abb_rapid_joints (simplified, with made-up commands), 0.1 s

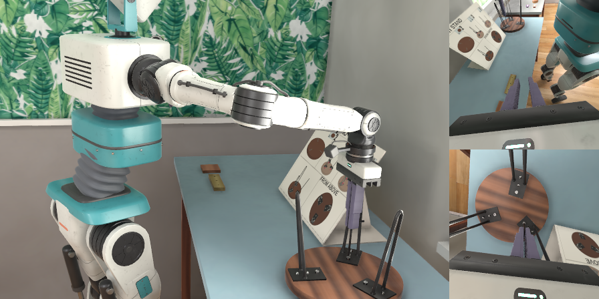R joints 17 89 -29 81 -89 79 -165, 359 -616 132, 0 0 -100, 40 92 0, 4. L joints 80 73 -75 106 130 -78 111, 387 204 288, -13 -70 -71, -98 18 0, 24. Torso joints 392. Base. Camera -637 -1308 666, 61 74 -29, 77 -63 3
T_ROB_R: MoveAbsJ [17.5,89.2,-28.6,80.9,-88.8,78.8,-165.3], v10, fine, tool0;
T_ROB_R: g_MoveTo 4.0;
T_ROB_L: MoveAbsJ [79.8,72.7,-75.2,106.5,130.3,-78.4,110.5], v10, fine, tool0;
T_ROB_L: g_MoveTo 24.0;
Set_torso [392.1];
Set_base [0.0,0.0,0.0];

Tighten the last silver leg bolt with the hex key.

T_ROB_R: MoveAbsJ [17.4,89.1,-28.6,80.8,-88.9,78.7,-165.1], v10, fine, tool0;
T_ROB_R: g_MoveTo 0.3;
Set_base [0.1,0.0,0.0];
